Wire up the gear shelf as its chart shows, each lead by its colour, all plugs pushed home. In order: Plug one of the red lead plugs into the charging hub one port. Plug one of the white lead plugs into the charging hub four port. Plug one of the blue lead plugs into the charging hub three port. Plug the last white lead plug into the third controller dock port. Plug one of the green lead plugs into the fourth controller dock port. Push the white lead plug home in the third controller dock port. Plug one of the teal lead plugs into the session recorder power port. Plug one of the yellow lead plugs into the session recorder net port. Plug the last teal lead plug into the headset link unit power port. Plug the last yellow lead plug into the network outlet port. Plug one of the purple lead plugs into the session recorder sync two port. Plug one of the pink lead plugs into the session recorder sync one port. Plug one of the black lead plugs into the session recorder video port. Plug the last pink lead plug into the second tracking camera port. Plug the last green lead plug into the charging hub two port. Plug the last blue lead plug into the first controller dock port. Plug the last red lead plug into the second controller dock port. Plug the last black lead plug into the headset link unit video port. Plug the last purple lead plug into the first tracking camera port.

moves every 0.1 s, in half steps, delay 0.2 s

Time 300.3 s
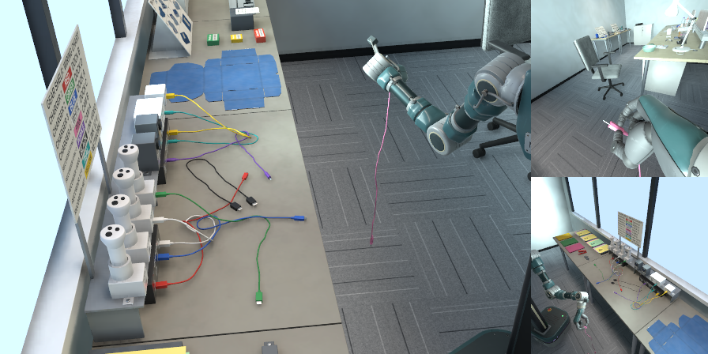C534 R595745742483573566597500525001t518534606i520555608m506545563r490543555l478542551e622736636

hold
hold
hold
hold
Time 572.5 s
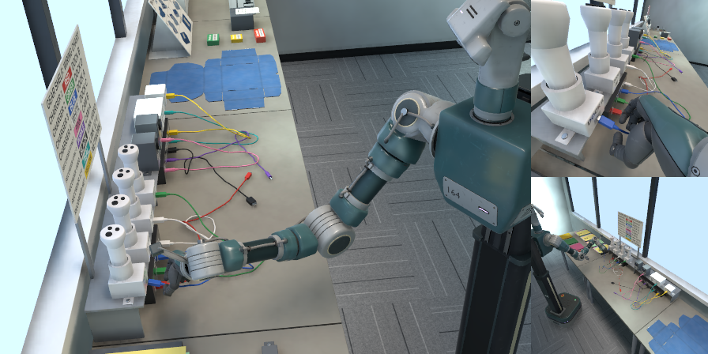C534 R428763523450586497494500600007t517531606i518563607m506543575r490540566l479539560e527737537

R500498500i500495500
Ri500495500
Rt500501500i500495500
Rt500502500i500495500
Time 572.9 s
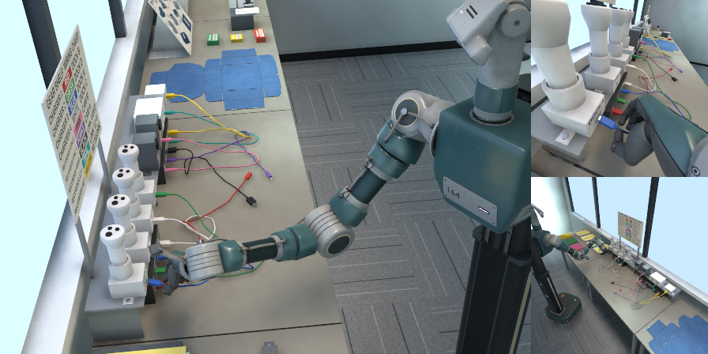C534 R428763523450586497494500600000t517536606i518558608m506543574r490540566l479539560e526737537

R502496499t500503500i500495500
Rt500503500
Rt500500499i500498499
Rt501502498i501496497m500500499r500500499l500500499
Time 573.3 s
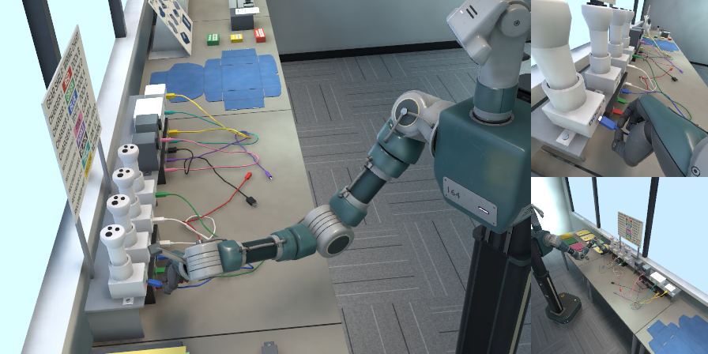C534 R428763523450587497494500600000t517537607i519554609m506543574r490540566l479539560e526737537

Rt501505496i501493495m500500497r500500497l501500497
Rt501507496
R503496501m500500497r500500497l501501497
R503494501i502492495m500500497r500500497l501500497
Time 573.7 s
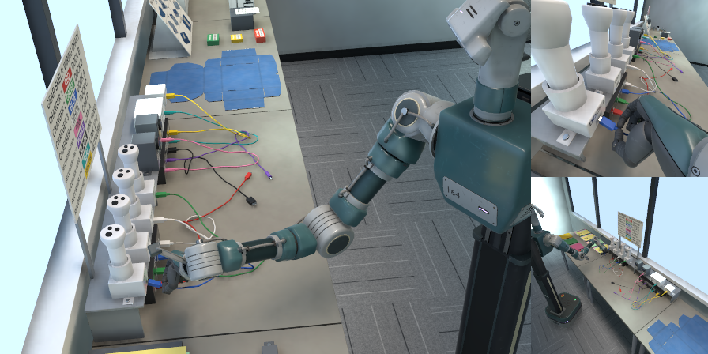C534 R428763523450587497494500600000t517537606i519553609m506543573r490540565l479539559e526737537

R502492499m500500497r500500497
R503492498m500500497r500500497l500500498
R504492499t501506498m500500497r500500497l500500498
R504492499i500494497m500500497l500500498
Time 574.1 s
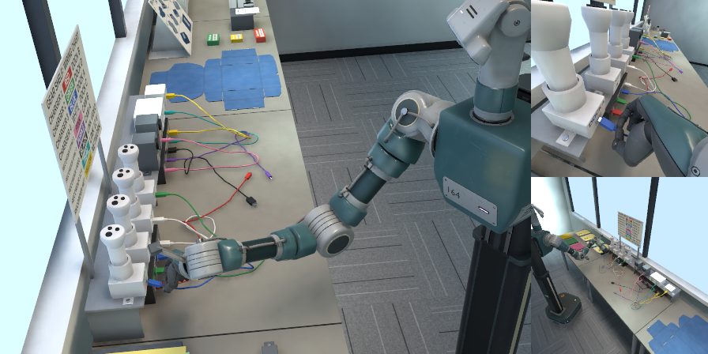C534 R428762523450586497494500600000t517539605i520550607m506543569r490540561l479539555e526737537

R503492501m500500497r500501497l500501498
R503494501t501506497m500500497
R503496501t501507497m500501498l500501499
Rt501506497m500501498r499501499l500501499
